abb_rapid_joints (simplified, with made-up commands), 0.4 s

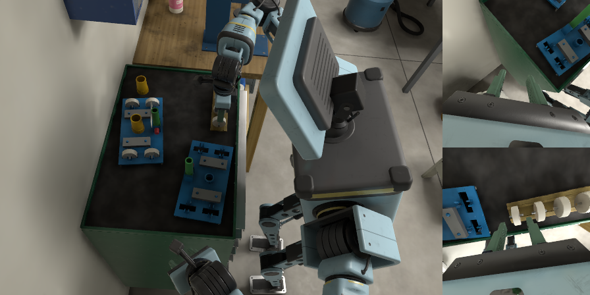R joints 133 58 -104 134 -78 86 -106, 347 -231 81, 1 0 -100, 1 -100 0, 42. L joints 140 81 -110 129 102 -60 -6, 424 282 125, 36 -44 -82, -79 -61 -2, 44. Torso joints 457. Base. Camera 381 518 1023, -4 -54 -84, -100 -4 7
T_ROB_R: MoveAbsJ [132.8,57.9,-103.5,134.2,-77.9,85.9,-106.2], v10, fine, tool0;
T_ROB_R: g_MoveTo 42.4;
T_ROB_L: MoveAbsJ [140.2,81.2,-109.6,128.7,101.9,-60.5,-5.8], v10, fine, tool0;
T_ROB_L: g_MoveTo 44.4;
Set_torso [456.7];
Set_base [0.0,0.0,0.0];

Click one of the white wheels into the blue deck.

T_ROB_R: MoveAbsJ [128.6,58.0,-105.5,134.6,-83.2,83.4,-105.7], v100, fine, tool0;
